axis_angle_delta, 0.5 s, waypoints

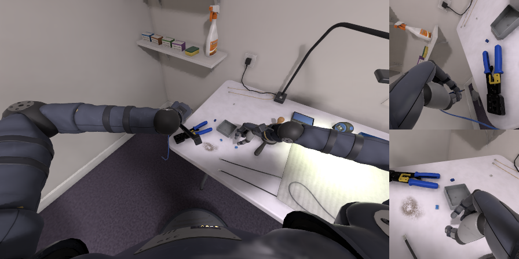R 447 -247 804, -4 42 -91, 100 6 -2, 9, tips 15 30 124, 15 63 125, 6 44 73, -10 41 64, -22 40 58. L 515 15 894, 38 23 -89, -78 61 -17, 0, tips 16 -39 124, 17 -52 126, 6 -44 64, -10 -43 57, -22 -42 52. Base. Head -6 52. Camera 125 -8 1319, 62 -6 -78, -10 -100 0

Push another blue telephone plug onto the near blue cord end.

right position: 3.6 5.4 4.5; rotation: 0.62 0.76 0.19 20.6; gripper: 0.9; thumb: 0.0 0.0 0.0; index: 0.0 -0.1 0.0; middle: 0.0 0.0 0.0; ring: 0.0 -0.1 0.1; little: 0.1 0.0 0.0
left position: 0.0 0.0 0.0; thumb: 0.1 -0.8 -0.2; index: 0.1 0.8 -0.3; middle: 0.0 0.0 0.0; ring: 0.0 0.0 0.0; little: 0.0 0.0 0.0
base: 0.0 0.0 0.0
